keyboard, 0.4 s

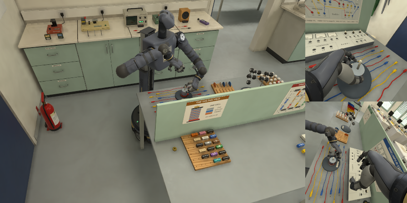R 203 889 1238, 1 99 11, 99 0 -13, 40, tips 15 9 116, 15 85 117, 7 43 74, -10 40 66, -22 39 60. L 323 1154 1337, -72 70 -2, -4 0 100, 38, tips 15 -10 125, 15 -83 125, 6 -43 71, -10 -40 62, -21 -39 55. Base. Camera 1238, 2 70 71, 100 -3 0

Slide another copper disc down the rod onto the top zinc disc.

L> d5 r60 w1 l2 middle 0 0 1 ring 0 0 1 little 0 0 2
